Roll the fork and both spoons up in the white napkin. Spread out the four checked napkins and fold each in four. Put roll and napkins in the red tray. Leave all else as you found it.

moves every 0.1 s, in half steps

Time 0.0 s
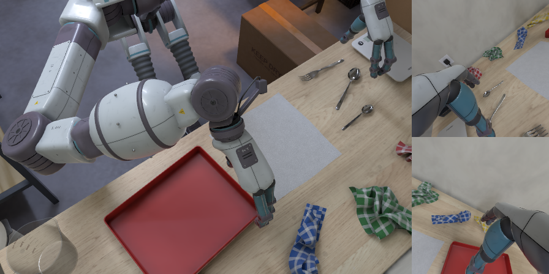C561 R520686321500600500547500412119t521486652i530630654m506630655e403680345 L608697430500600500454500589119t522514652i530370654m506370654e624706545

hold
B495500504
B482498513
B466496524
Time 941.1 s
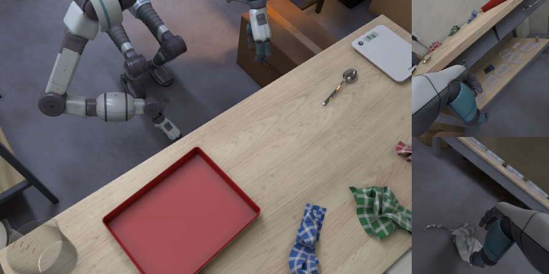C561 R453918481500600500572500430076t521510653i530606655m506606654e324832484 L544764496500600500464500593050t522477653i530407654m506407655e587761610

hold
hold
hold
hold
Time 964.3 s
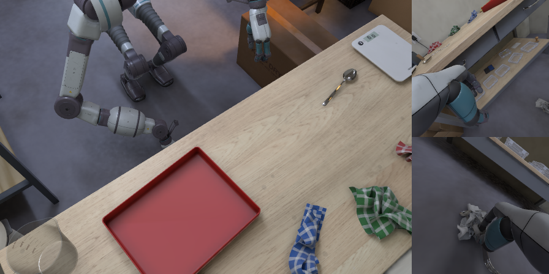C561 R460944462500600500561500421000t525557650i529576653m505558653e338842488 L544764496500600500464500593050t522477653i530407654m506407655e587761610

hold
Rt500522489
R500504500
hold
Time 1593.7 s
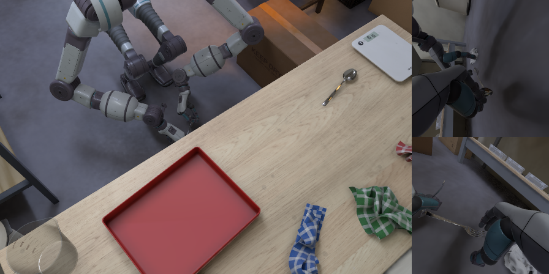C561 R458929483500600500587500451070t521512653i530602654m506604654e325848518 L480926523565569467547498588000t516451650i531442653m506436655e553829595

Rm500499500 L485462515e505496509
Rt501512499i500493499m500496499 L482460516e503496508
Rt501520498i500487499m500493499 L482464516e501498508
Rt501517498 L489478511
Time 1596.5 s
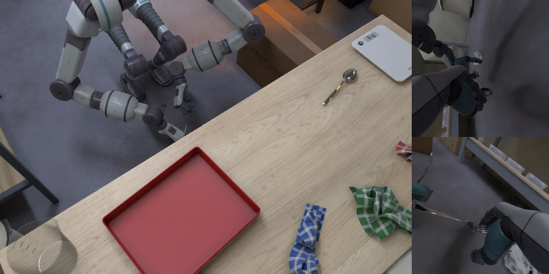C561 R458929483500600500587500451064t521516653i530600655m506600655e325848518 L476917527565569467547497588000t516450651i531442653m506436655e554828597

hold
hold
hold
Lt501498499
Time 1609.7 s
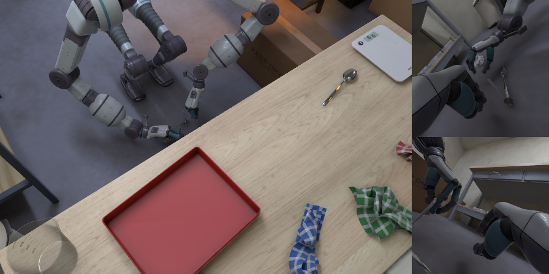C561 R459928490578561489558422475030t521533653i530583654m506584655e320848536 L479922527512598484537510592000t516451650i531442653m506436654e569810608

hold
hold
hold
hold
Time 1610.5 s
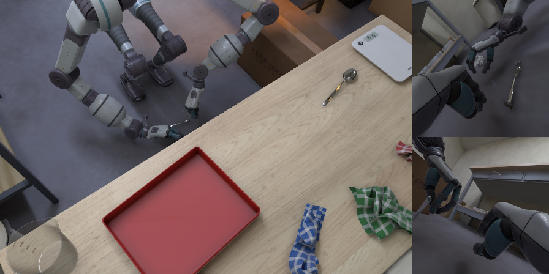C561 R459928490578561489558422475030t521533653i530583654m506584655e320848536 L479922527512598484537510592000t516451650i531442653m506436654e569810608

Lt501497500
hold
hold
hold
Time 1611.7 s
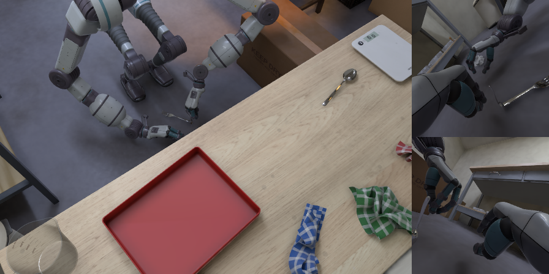C561 R459928490578561489558422475030t521533653i530583654m506584655e320848536 L479922527512598484537510592000t516450651i531442653m506436654e569810608

hold
hold
hold
hold
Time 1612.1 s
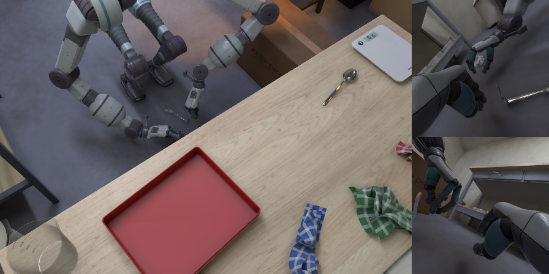C561 R459928490578561489558422475030t521533653i530583654m506584655e320848536 L479922527512598484537510592000t516450651i531442653m506436654e569810608

hold
hold
Lt501498499
hold
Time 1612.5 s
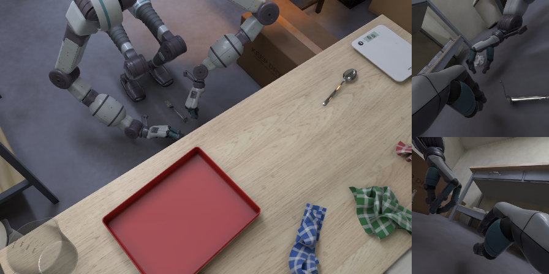C561 R459928490578561489558422475030t521533653i530583654m506584655e320848536 L479922527512598484537510592000t516450651i531442653m506436654e569810608

hold
hold
hold
hold
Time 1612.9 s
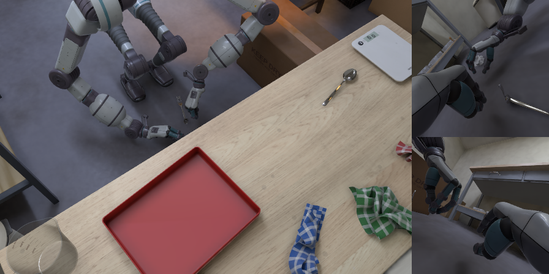C561 R459928490578561489558422475030t521533653i530583654m506584655e320848536 L479922527512598484537510592000t516450650i531442653m506436654e569810608

hold
hold
hold
hold
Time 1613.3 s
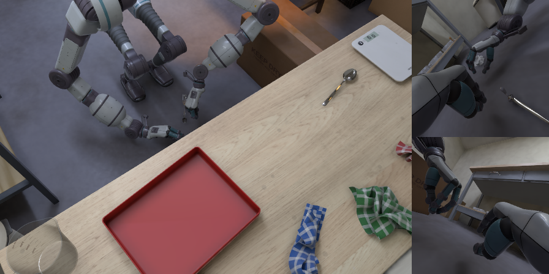C561 R459928490578561489558422475030t521533653i530583654m506584655e320848536 L479922527512598484537510592000t516450650i531442653m506436654e569810608

hold
hold
hold
hold
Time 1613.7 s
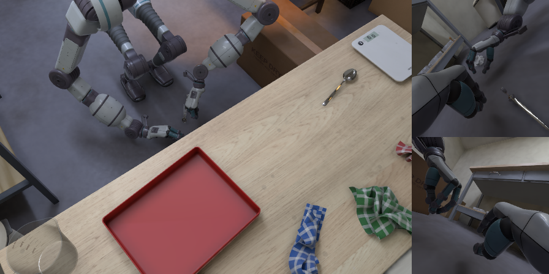C561 R459928490578561489558422475030t521533653i530583654m506584655e320848536 L479922527512598484537510592000t516450650i531442653m506436654e569810608

hold
hold
hold
hold
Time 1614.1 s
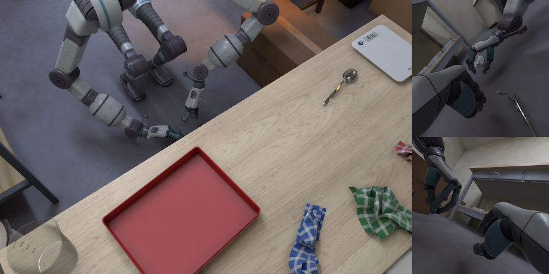C561 R459928490578561489558422475030t521533653i530583654m506584655e320848536 L479922527512598484537510592000t516450650i531442653m506436654e569810608

hold
hold
hold
hold
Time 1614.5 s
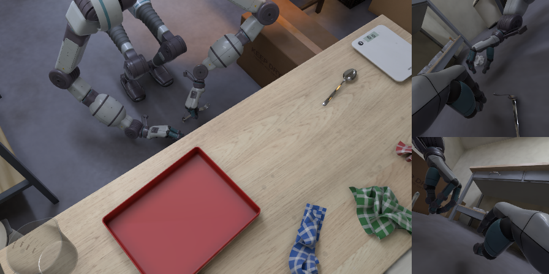C561 R459928490578561489558422475030t521533653i530583654m506584655e320848536 L479922527512598484537510592000t516450650i531442653m506436654e569810608

hold
hold
hold
hold
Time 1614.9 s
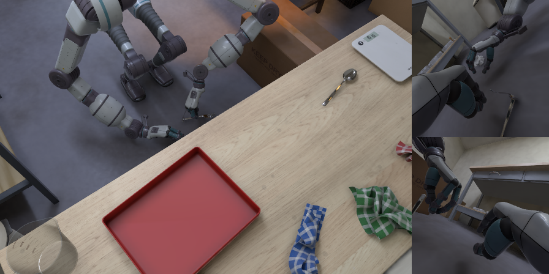C561 R459928490578561489558422475030t521533653i530583654m506584655e320848536 L479922527512598484537510592000t516450650i531442653m506436654e569810608

hold
hold
hold
hold
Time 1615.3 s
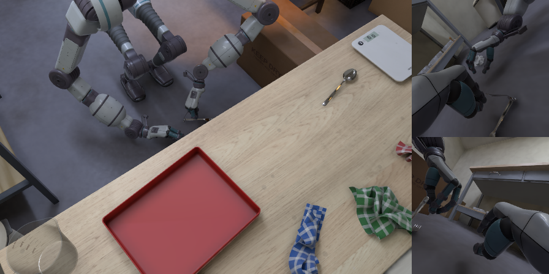C561 R459928490578561489558422475030t521533653i530583654m506584655e320848536 L479922527512598484537510592000t516450650i531442653m506436654e569810608

hold
hold
hold
hold
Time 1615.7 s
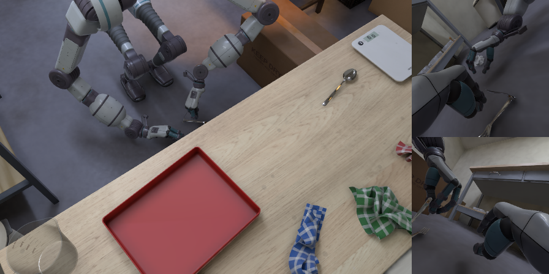C561 R459928490578561489558422475030t521533653i530583654m506584655e320848536 L479922527512598484537510592000t516450650i531442653m506436654e569810608

hold
hold
hold
hold
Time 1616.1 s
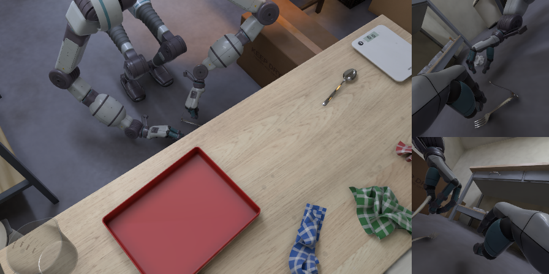C561 R459928490578561489558422475030t521533653i530583654m506584655e320848536 L479922527512598484537510592000t516450650i531442653m506436654e569810608

hold
hold
hold
hold
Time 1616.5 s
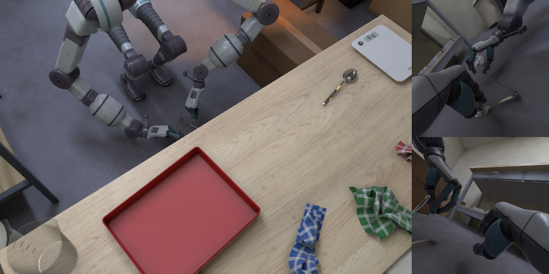C561 R459928490578561489558422475030t521533653i530583654m506584655e320848536 L479922527512598484537510592000t516450650i531442653m506436654e569810608

hold
hold
hold
hold
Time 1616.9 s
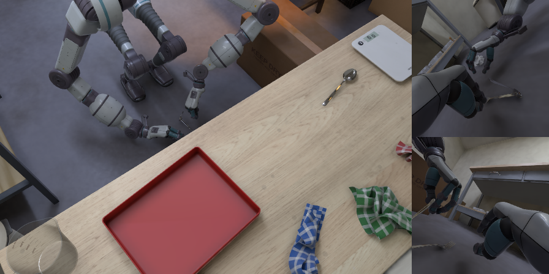C561 R459928490578561489558422475030t521533653i530583654m506584655e320848536 L479922527512598484537510592000t516450650i531442653m506436654e569810608

hold
hold
hold
hold
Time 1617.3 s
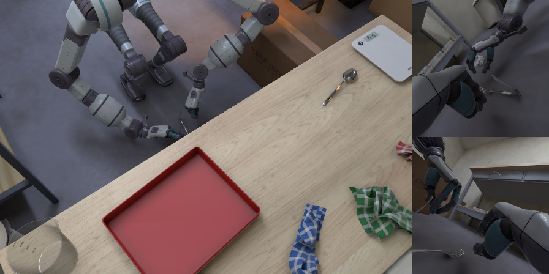C561 R459928490578561489558422475030t521533653i530583654m506584655e320848536 L479922527512598484537510592000t516450650i531442653m506436654e569810608

hold
hold
hold
hold
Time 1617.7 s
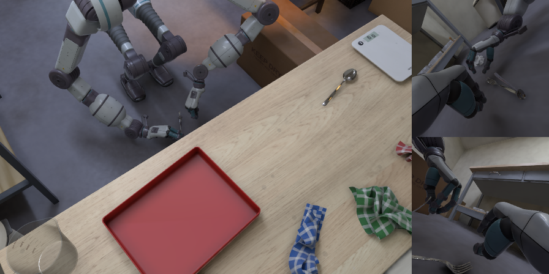C561 R459928490578561489558422475030t521533653i530583654m506584655e320848536 L479922527512598484537510592000t516450650i531442653m506436654e569810608

hold
hold
hold
hold
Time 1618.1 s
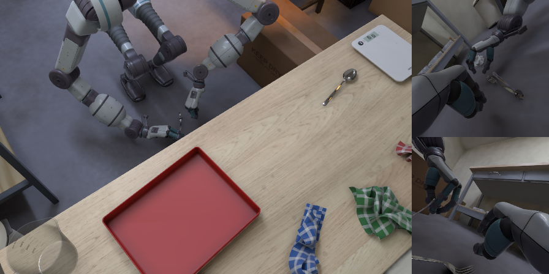C561 R459928490578561489558422475030t521533653i530583654m506584655e320848536 L479922527512598484537510592000t516450650i531442653m506436654e569810608

hold
hold
hold
hold
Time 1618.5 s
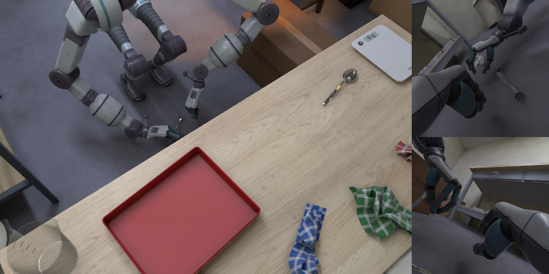C561 R459928490578561489558422475030t521533653i530583654m506584655e320848536 L479922527512598484537510592000t516450650i531442653m506436654e569810608

hold
hold
hold
hold
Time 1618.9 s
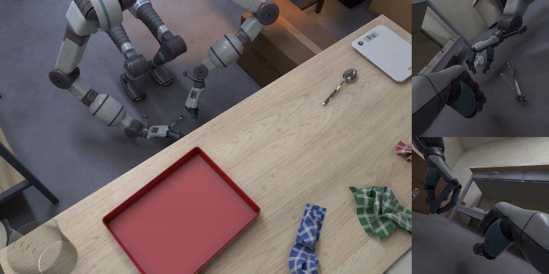C561 R459928490578561489558422475030t521533653i530583654m506584655e320848536 L479922527512598484537510592000t516450650i531442653m506436654e569810608

hold
hold
hold
hold
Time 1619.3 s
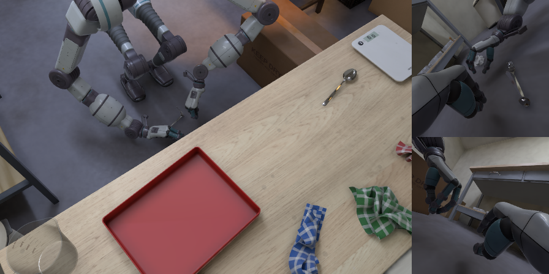C561 R459928490578561489558422475030t521533653i530583654m506584655e320848536 L479922527512598484537510592000t516450650i531442653m506436654e569810608

Li500497501
hold
hold
hold
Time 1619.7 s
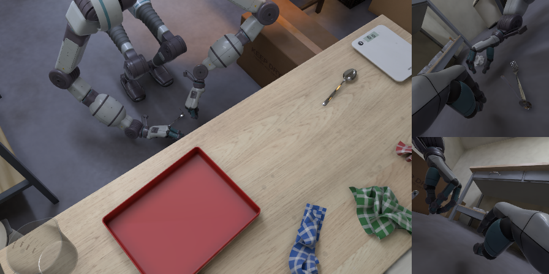C561 R459928490578561489558422475030t521533653i530583654m506584655e320848536 L479922527512598484537510592000t516450650i530441654m506436654e569810608

hold
hold
hold
Lt501497500
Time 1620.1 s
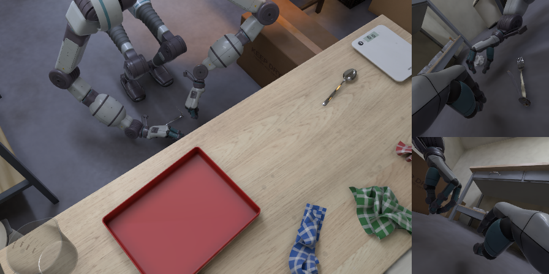C561 R459928490578561489558422475030t521533653i530583654m506584655e320848536 L479922527512598484537510592000t516450650i530441654m506436654e569810608

hold
hold
hold
hold
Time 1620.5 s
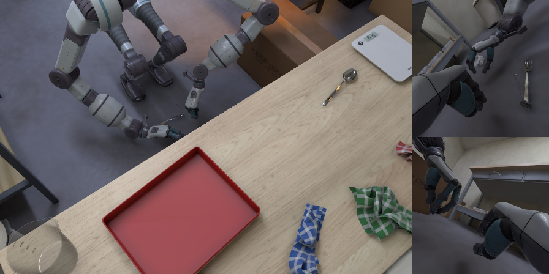C561 R459928490578561489558422475030t521533653i530583654m506584655e320848536 L479922527512598484537510592000t516450651i531441654m506435655e569810608

hold
hold
hold
hold
